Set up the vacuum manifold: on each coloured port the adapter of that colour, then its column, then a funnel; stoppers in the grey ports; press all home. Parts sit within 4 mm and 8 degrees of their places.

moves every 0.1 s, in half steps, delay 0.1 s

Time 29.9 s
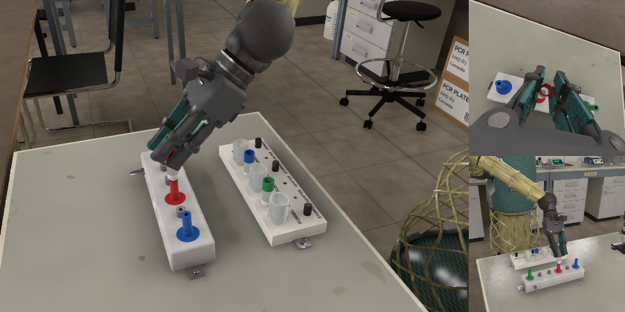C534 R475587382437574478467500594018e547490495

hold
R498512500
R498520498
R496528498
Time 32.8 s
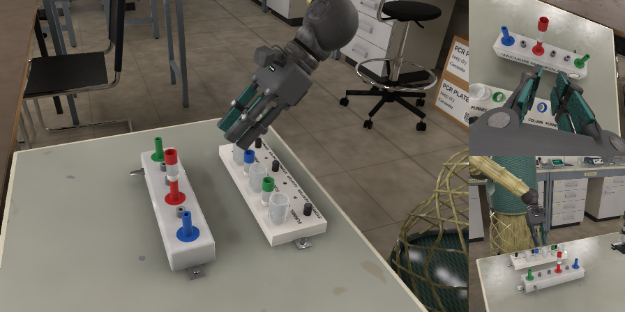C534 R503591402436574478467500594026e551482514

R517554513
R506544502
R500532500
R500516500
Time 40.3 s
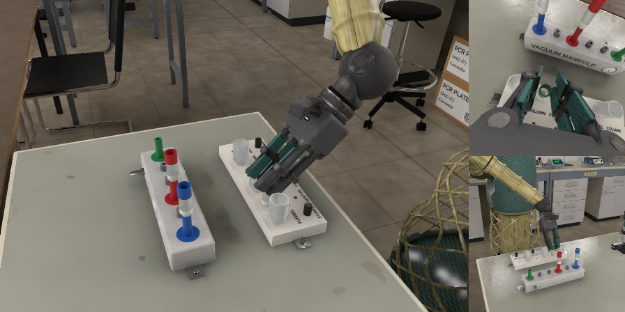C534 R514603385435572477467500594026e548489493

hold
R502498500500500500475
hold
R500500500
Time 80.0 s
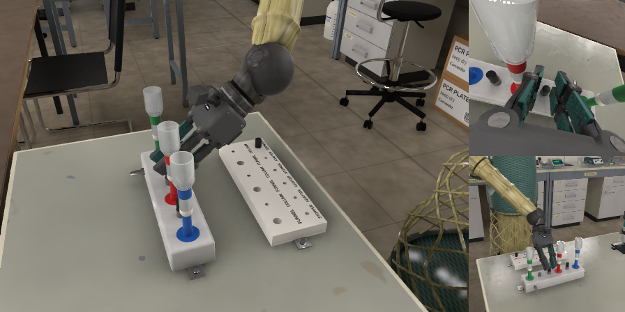C534 R472601393428564475467500595022e547491496

R531480512
R549476523
R562476535e516464537
R569484548e517466547
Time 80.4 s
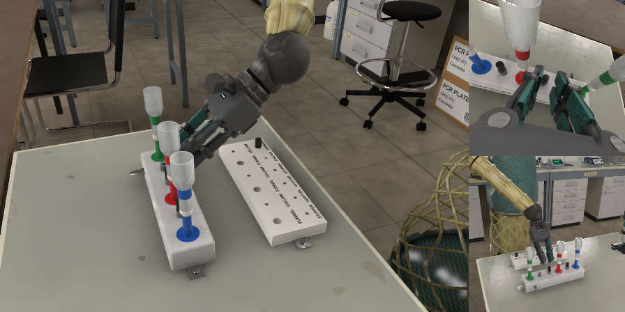C534 R481597397428564475467500595022e549486500

R569494560e513476557
R568504566e510486564
R566510570e510492564
R564514573e510498564
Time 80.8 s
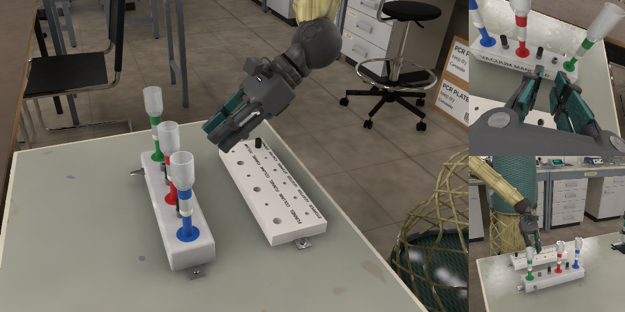C534 R496596410428564475467500594022e552481513

R564518571e508506564
R560524569e507510560
R552528563e505514552
R537534546e496524536
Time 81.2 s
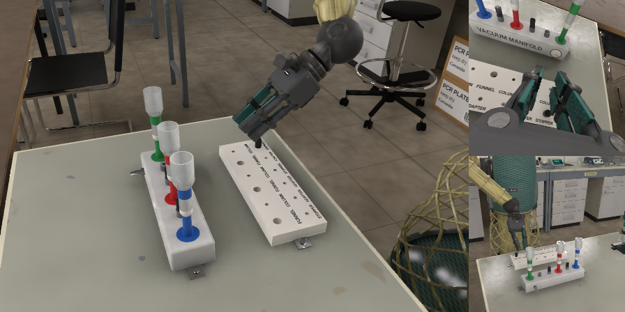C534 R510600426428564475467500594022e554482527

R524542527e489532517
R509540514e488528503
R504532504
R502516498
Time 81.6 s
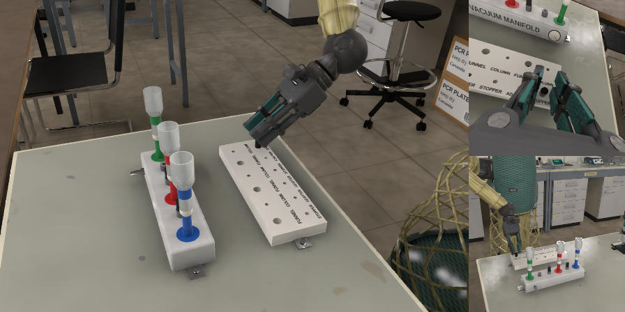C534 R514608431428564475467500595022e552488532

hold
R500500500
hold
R500500500500500500478
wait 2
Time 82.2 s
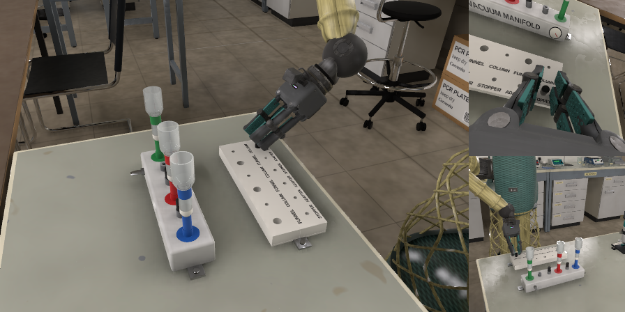C534 R514610431428564475467500595022e551489531

hold
R500496500
R500478498
R494460494
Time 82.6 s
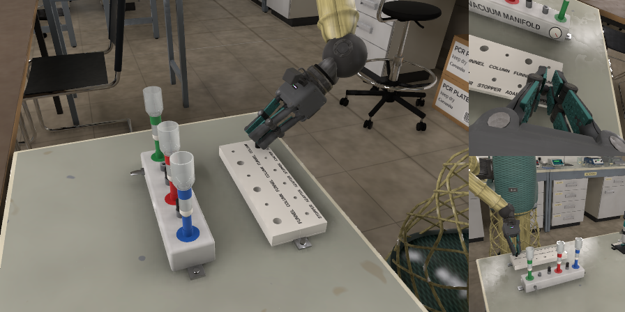C534 R514609431428564475467500595012e551489532

R471452478
R444452461
R425456448e506468456
R419460444e503472448
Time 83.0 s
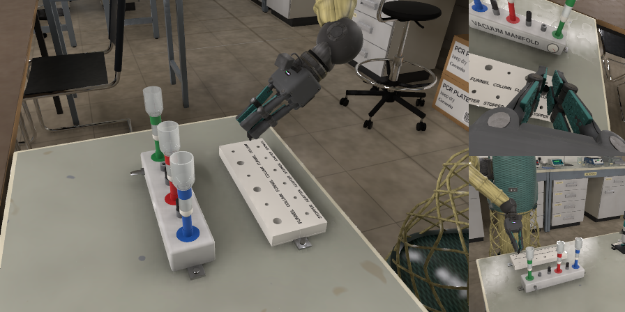C534 R507600426428565475467500595012e554482529

R419466442
R415472443
R413482445
R417490449
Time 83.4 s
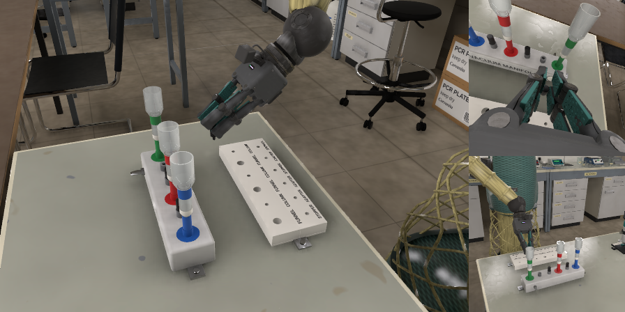C534 R489592414428565475467500595012e554478517

R428508460
R442524473e482532463
R457528484e485528475
R471520492
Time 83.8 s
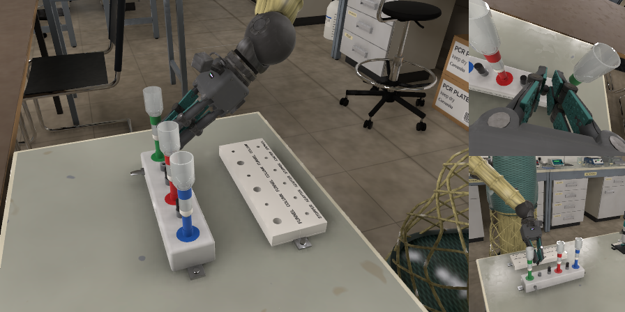C534 R472593405428565475467500595012e551482506

R486510497
R496504500
hold
hold
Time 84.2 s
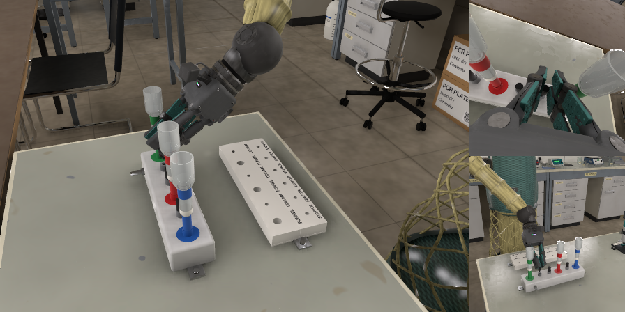C534 R468596404428564475467500594012e549486504

R502506500
R502512498
R502514498
R500514500
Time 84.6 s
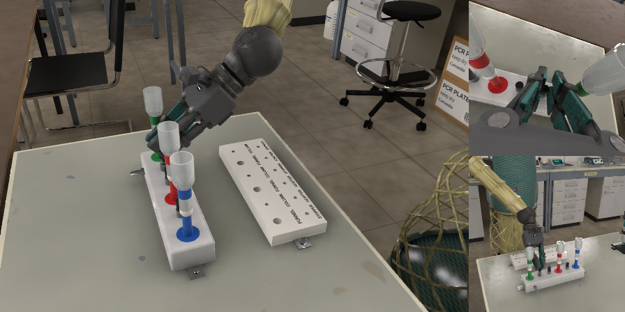C534 R468598403428565475467500594012e549487504

R500514500
R500512500
R500508500
hold
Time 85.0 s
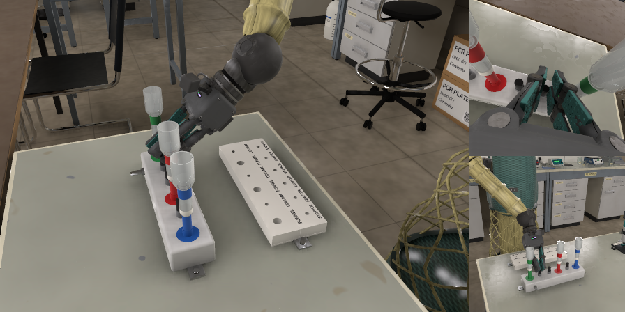C534 R468601403428564475467500595012e547489504

hold
R500512498
R498522498
R498526498
R496532498
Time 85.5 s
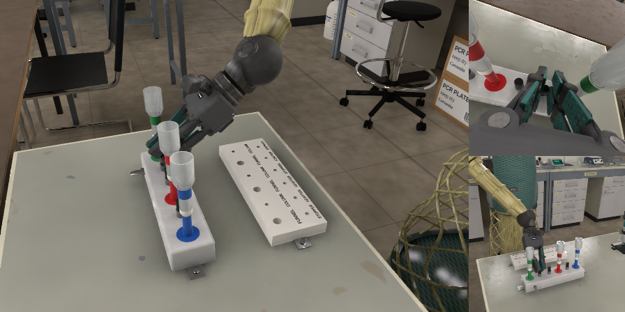C534 R468601404427564475468500595012e547490504

hold
hold
R496522498
R498510498
